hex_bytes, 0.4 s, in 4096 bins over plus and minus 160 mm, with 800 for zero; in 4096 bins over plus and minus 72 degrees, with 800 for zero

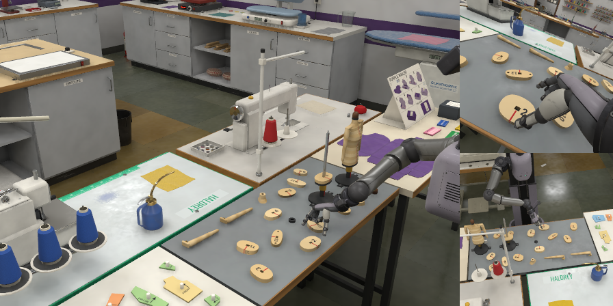R 297 974 1427, -37 85 -37, -71 0 70, 52, tips 12 -5 104, 12 83 106, 5 36 62, -8 34 55. Base. Camera 1795, 0 43 90, 100 0 0

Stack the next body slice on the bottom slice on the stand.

8077EA89D8008008005B8800800800800800800800800800800800800800800800
